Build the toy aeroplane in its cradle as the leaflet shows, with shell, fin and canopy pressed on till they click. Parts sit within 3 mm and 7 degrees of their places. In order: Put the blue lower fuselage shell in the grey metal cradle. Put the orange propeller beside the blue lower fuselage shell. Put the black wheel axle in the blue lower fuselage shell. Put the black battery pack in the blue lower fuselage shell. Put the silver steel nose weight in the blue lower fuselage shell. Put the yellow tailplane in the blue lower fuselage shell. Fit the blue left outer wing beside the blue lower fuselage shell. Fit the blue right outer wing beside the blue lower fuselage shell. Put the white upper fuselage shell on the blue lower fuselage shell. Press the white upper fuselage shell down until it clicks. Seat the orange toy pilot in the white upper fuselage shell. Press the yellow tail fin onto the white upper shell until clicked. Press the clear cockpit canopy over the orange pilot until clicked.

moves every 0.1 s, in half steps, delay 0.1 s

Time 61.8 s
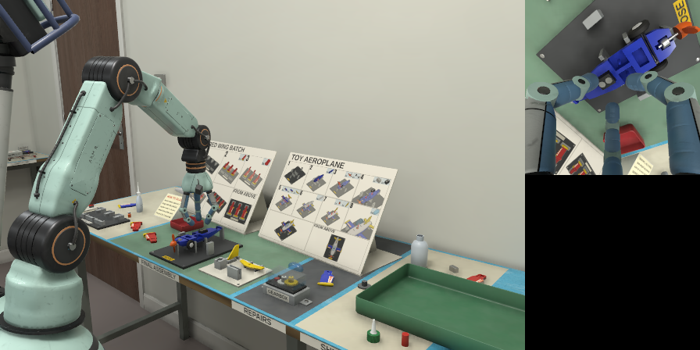C512 R448606584500600501407500537036t500474647i523513646m477513647e416501513

R475470473498546500500
R477472477500542500500
R483478481500532500500
R489486487500522502500
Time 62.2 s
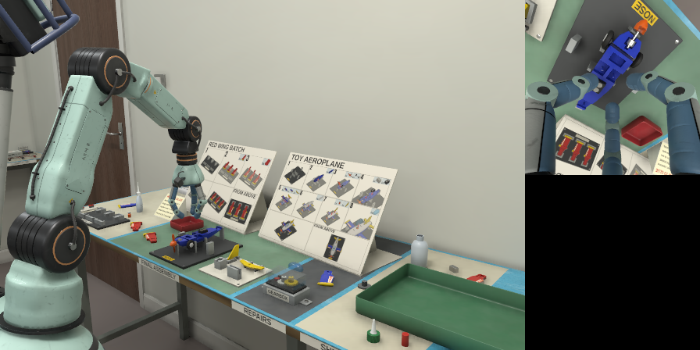C512 R443601579501600501421500562036t500474647i523513646m477513647e412498508

R494494494
hold
R500500500498500500500
hold
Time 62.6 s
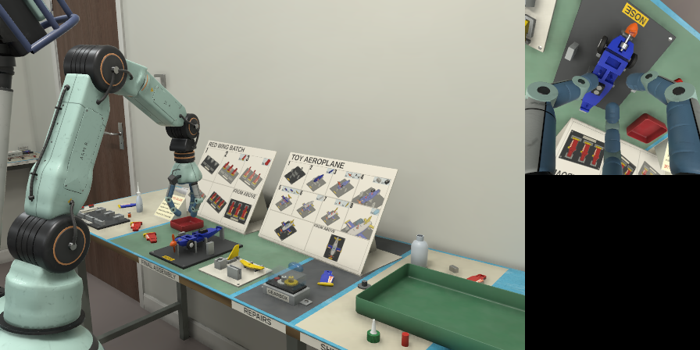C512 R442599578500600500426500567036t500474647i523513646m477513647e411497506

R500500500500500500500
hold
B500498500
B501495500
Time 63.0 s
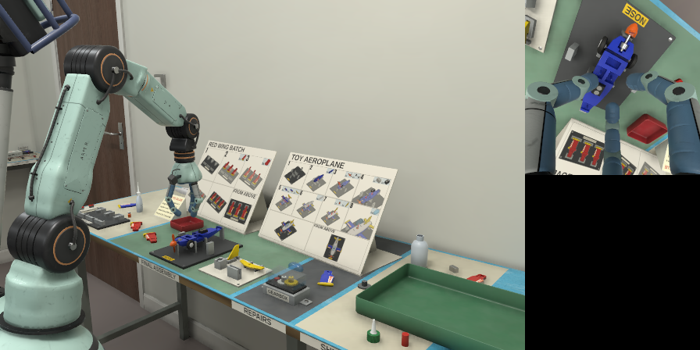C512 R442599577500600500426500567036t500474647i523513646m477513647e411497506

B501491500
R502500500 B501488500
B502485500
B503482500
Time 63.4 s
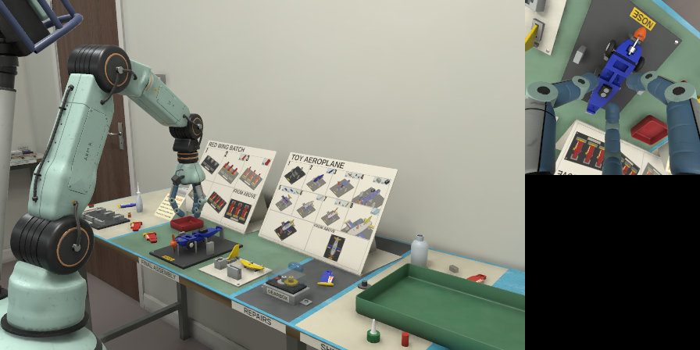C512 R446599575500600500426500567036t500474647i523513646m477513647e414497504

B503478500
B503475500
B503472501
B503471501
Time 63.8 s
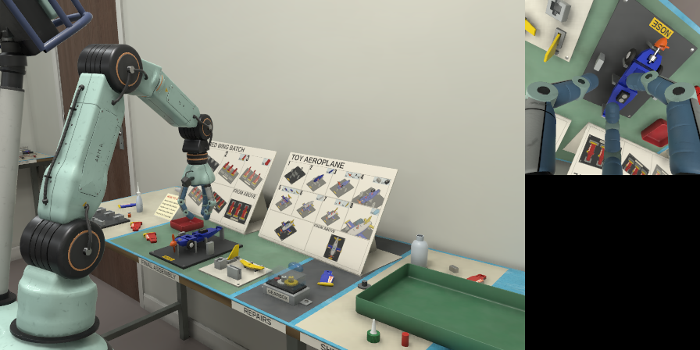C512 R454599569500600500426500567036t500474647i523513646m477513647e422497499

B504468500
B504466500
B504465500
B504463500
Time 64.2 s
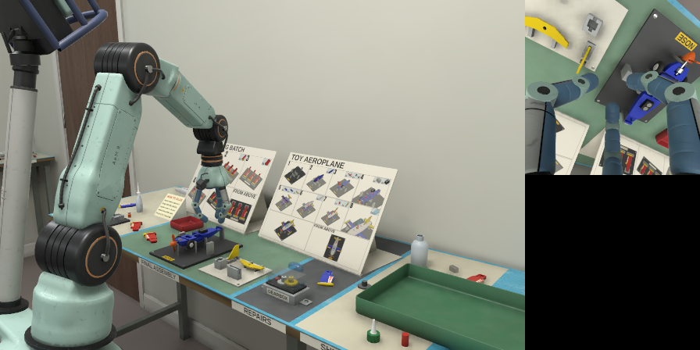C512 R465599561500600500426500567036t500474647i523513646m477513647e433497491

B505463500
B505462501
B505461501
B505461500
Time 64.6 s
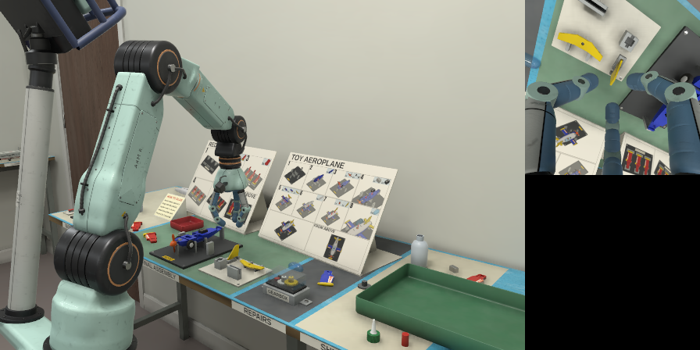C512 R480599551500600500425500567036t500474647i523513646m477513647e450497479

B505461500
B504463500
B504464501
B504465501
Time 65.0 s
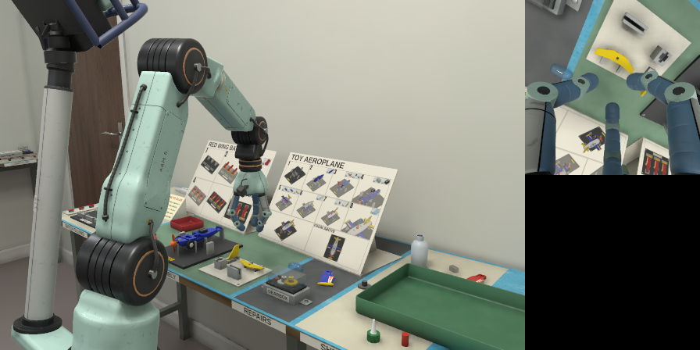C512 R494599541500600500425500567036t500474647i523513646m477513647e464497469

B504466500
B504468500
B504470500
B503473500
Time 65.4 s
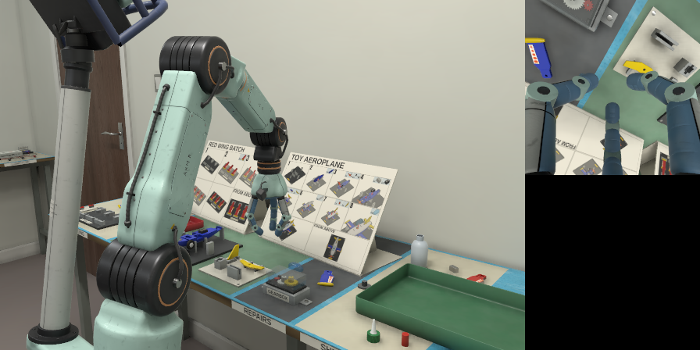C512 R505599533500600500425500567036t500474647i523513646m477513647e473497463

B503475500
B503478500
B502481500
B502485501
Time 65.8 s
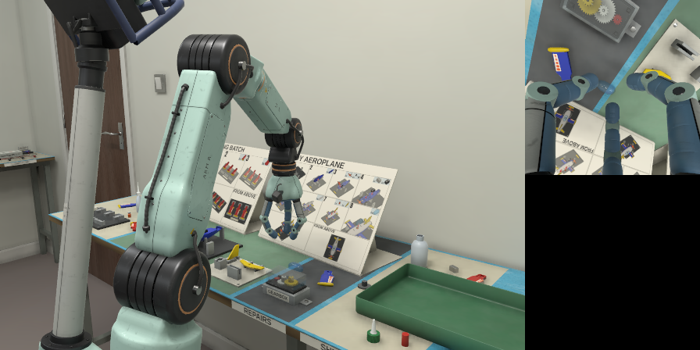C512 R514599527500600500425500567036t500474647i523513646m477513647e483497455

B502488501
B501491500
B500494500
hold
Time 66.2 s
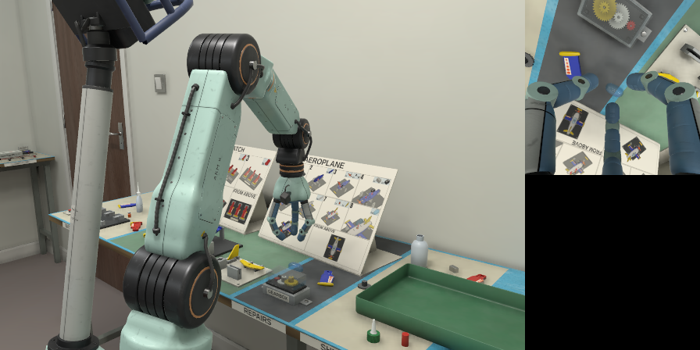C512 R517599525500600500425500566036t500474647i523513646m477513647e486497453

B502497500
B504492499
B506486500
B507481500
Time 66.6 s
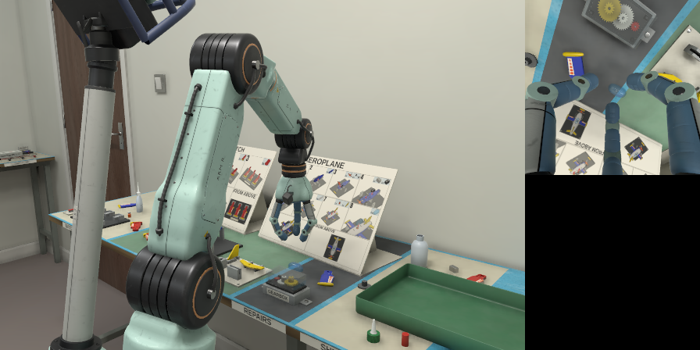C512 R519599524500600500425500567036t500474647i523513646m477513647e488497452

B509476500
B511472500
B513469500
B514467500
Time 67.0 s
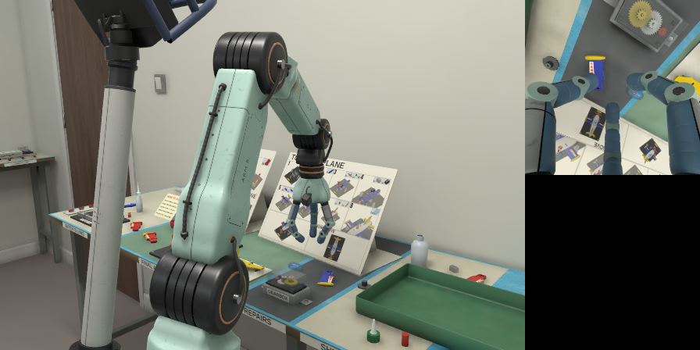C512 R530599520500600500425500566036t500474647i523513646m477513647e498497448

B515464500
B515464500
B514464499
B514465499
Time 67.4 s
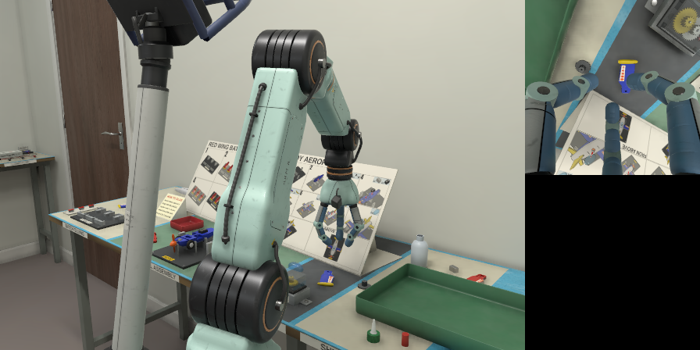C512 R547599514500600500425500567036t500474647i523513646m477513647e514497443

B514466500
B512470500
B511473500
B509477500
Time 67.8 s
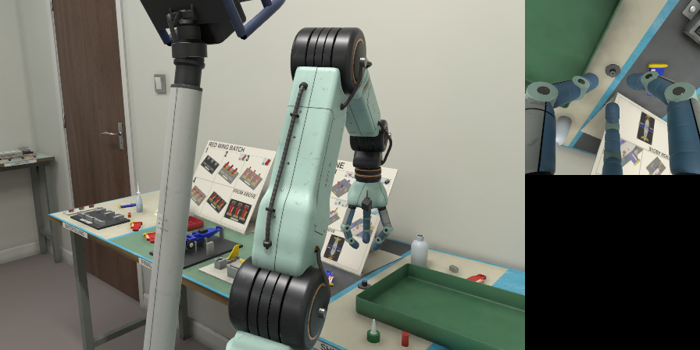C512 R561599509500600500425500567036t500474647i523513646m477513647e529497437

B508481500
B506486500
B503492500
hold
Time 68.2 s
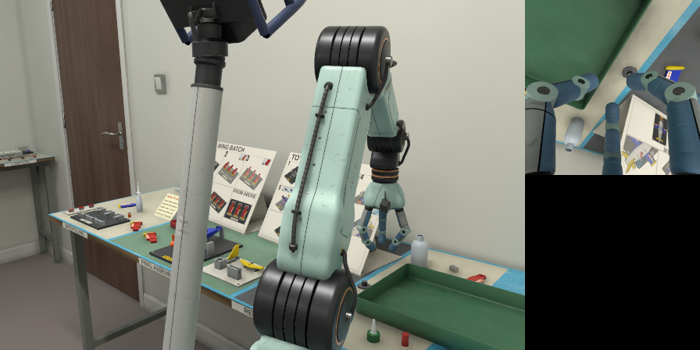C512 R569599506500600500425500567036t500474647i523513646m477513647e538497434

hold
hold
hold
R504500502
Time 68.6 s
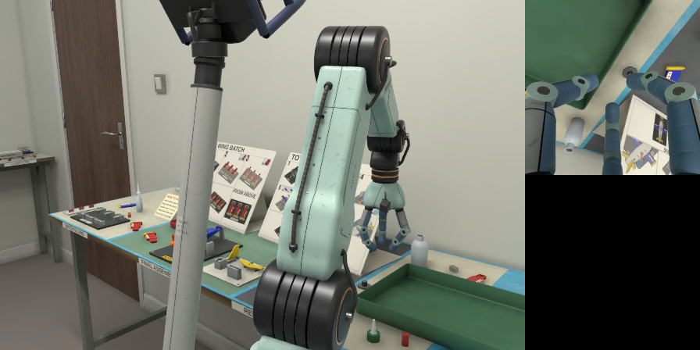C512 R569599506500600500425500567036t500474647i523513646m477513647e538497434

R516504509500502500500
R531510517500504500500
R551516530500506500500
R564520539500508500500
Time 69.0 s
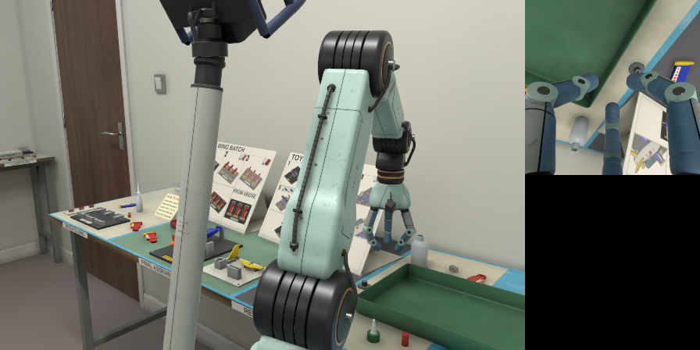C512 R574601509500600500427500568036t500474647i523513646m477513647e540498437

R576522543500508500500
R582524548500508498500
R586524550500510498500
R586524550502510498500
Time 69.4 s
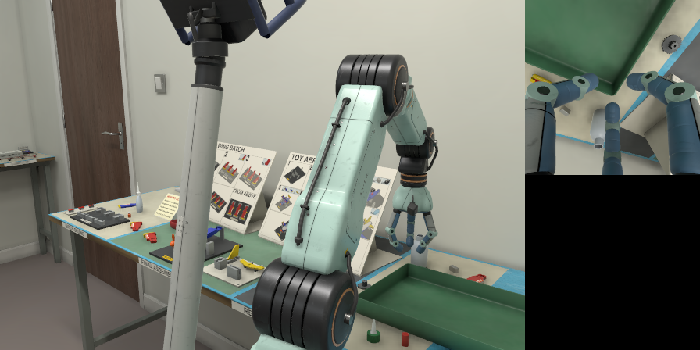C512 R593606520500600499432500573036t500474647i523513646m477513647e552510451

R586524550502510498500
R584526550502510500500
R586526550502510500500
R582526548500510498500
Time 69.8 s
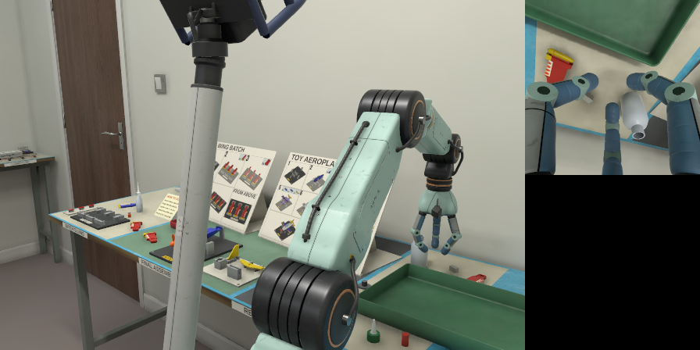C512 R611612531499600500438500578036t500474647i523513646m477513647e563527462

R572528541500510498500
R559532535502506498500
R535534522
R514532509
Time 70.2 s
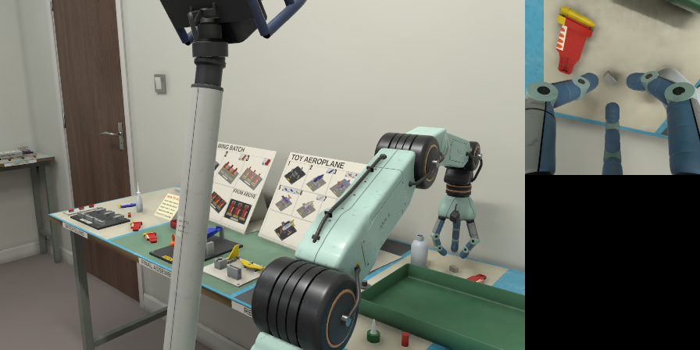C512 R623618538499600500442500581036t500474647i523513646m477513647e571543469

R502518502
R500506500
hold
hold
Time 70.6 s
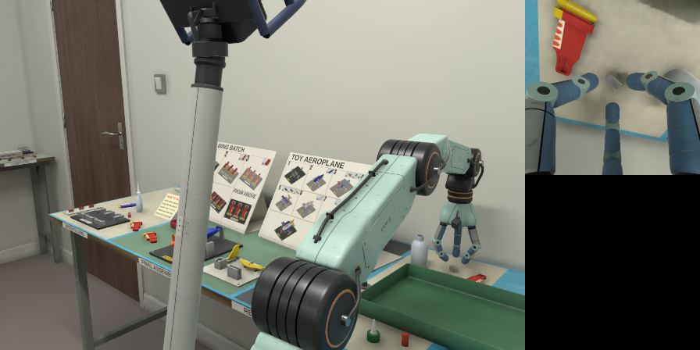C512 R624621539500600500442500581036t500474647i523513646m477513647e572547470

R500506502500512500500
R500512502500524500500
R502516502500528500500
R502514500500528500500
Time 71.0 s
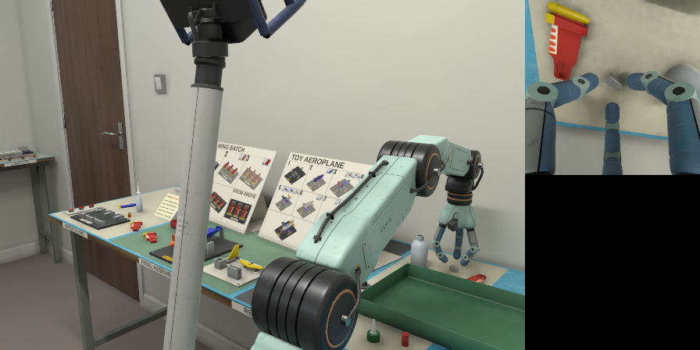C512 R624623539500600500451500587036t500474647i523513646m477513647e572547470

R502512500500522500500
R500510500500514500500
R500508500
R500508500500502500500
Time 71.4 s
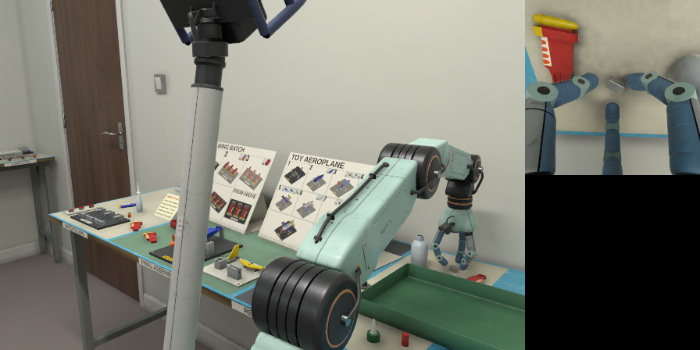C512 R624625539500600500464500593036t500474647i523513646m477513647e572548470

R500514500
R500518500
R500512500
hold
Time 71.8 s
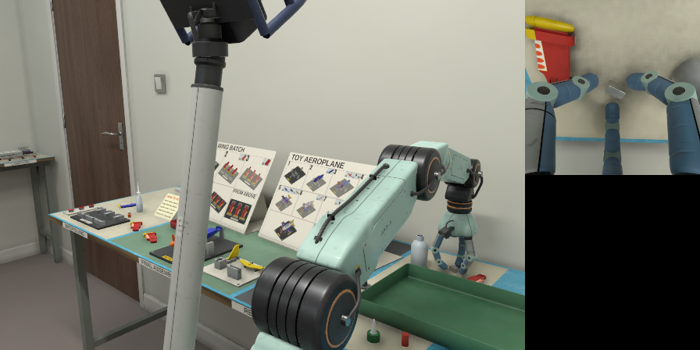C512 R624628539500600500465500594036t500474647i523513646m477513647e573549471

hold
Rt500505500i497498500m504498500
hold
Rt500505500i497498500m504498500
Rt500505500i496498500m504498500
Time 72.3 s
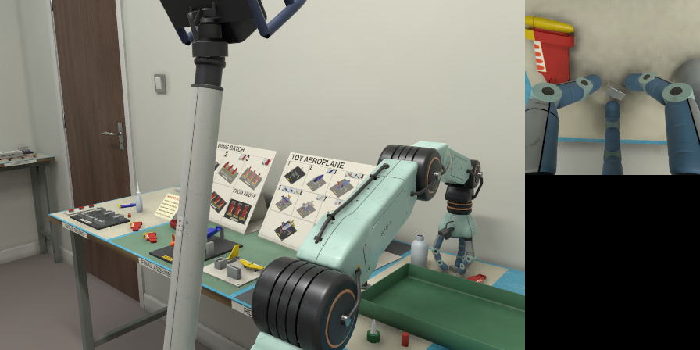C512 R624628539500600500465500594030t500478647i520512646m480511647e573549471

Rt500505500m504498500
Rt500505500i496498500m504497500
Rt500505500i496498500m504497500
Rt500505500i496498500m504497500
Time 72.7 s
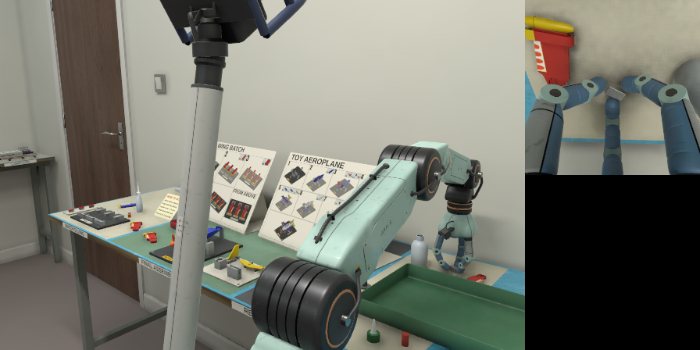C512 R624628539500600500465500594019t500484647i517510646m485509647e573549471

Rt500505500i496498500m505498500
Rt500505500i496498500m505498500
Rt500501500i496497500m501500500
Rt500503498i496498498m504497497
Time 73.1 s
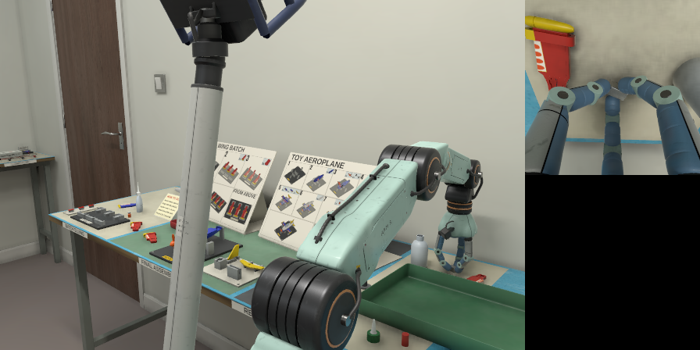C512 R624628539500600500465500594011t500489647i513508647m488507648e573549471

Rt500505497i493496496m508495495
Ri495497496m507496496
R500498500t500503499i496498498m505498498
R500490500
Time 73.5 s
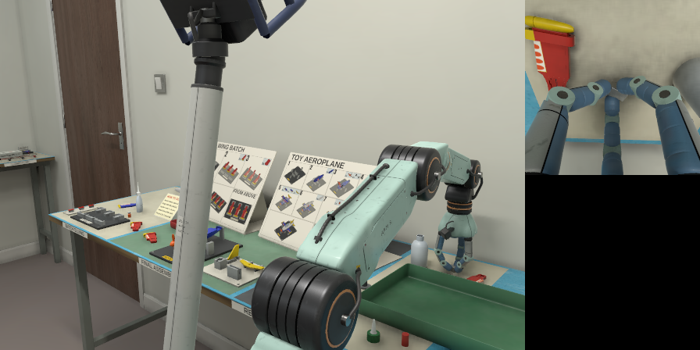C512 R624628539500600500465500594010t500489646i513507646m488506646e573549471

R500482500i496499498
R500476500m505497497
R500474500
R500474500
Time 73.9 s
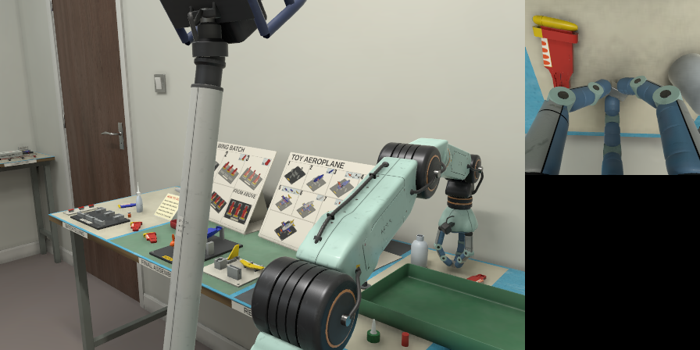C512 R624624539500600500465500594010t500489647i513507646m488506647e572548470

R500476500
R500486500
hold
Rt500503498i495498498m506498498
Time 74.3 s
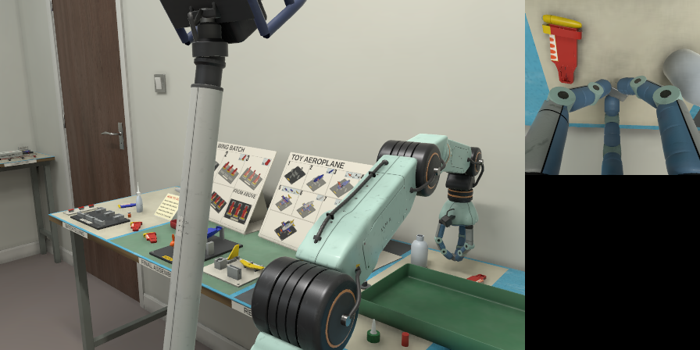C512 R624620539500600500465500594010t500490647i513507646m488506646e572547470

hold
R498496500m506498497
R492484492m506497497
R481472479
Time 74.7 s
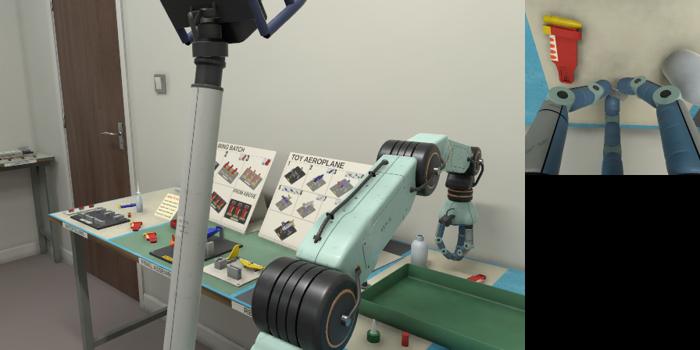C512 R624620539500600500465500594010t500490646i513507646m489506646e572547470

R462470458500504500500i494498497m506497497
R445472440500510500500t500504498i493498497m507497497
R433474427500512500500
R429474423498512500500
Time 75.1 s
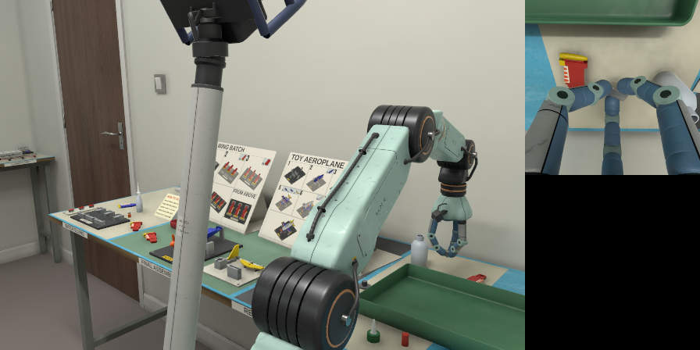C512 R615614528500600501469500595009t500490646i512508646m488506646e566529462

R427474419498510502500i494497497
R425474419498510502500
R425474419498510502500
R427476423498510502500
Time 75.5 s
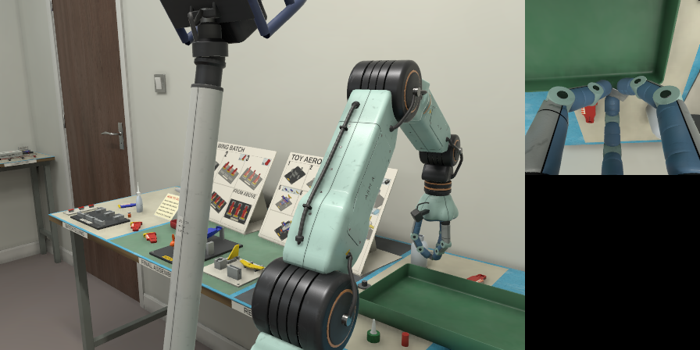C512 R597607509501600501478500597009t500490646i513508646m488506647e551506444

R433478427498510502500
R441480435498510502500
R456484452
R469488467498504502500
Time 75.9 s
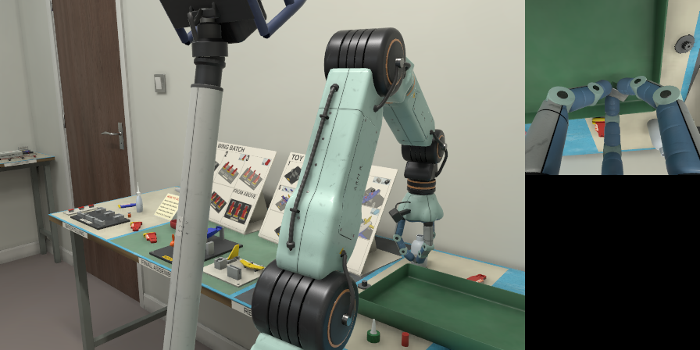C512 R585603495501600500484500599009t500490646i513508646m488506647e543498434

R485494483
hold
hold
Rt500503499i493498497m508497496
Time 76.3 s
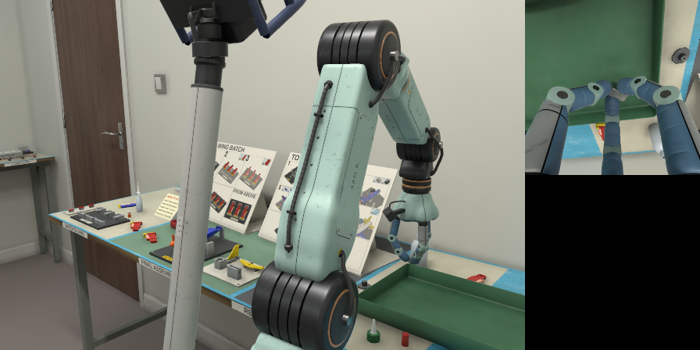C512 R582602492500600500485500599009t500490646i513508646m488506647e540496430

hold
B499502500
B498506500
B496510500
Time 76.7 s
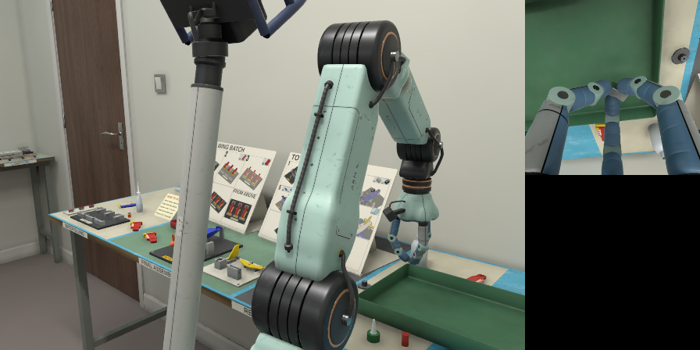C512 R582602492500600500485500599009t500490646i512508646m489506646e540496430

B495513500
R498500500 B494516500
B493520500
B491523500
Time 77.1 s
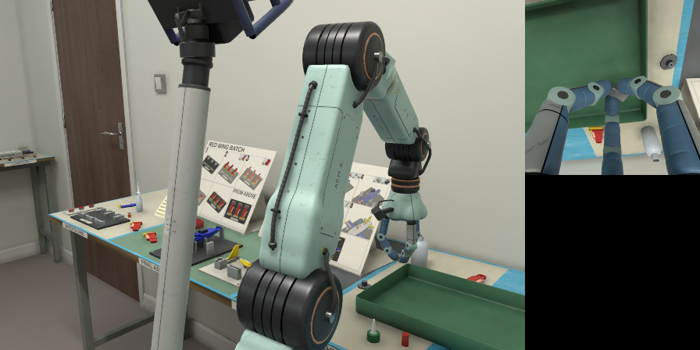C512 R576602495500600500485500599009t500490646i512508646m489506646e534496432

B490527500
B489529500
B488531500
B488533500
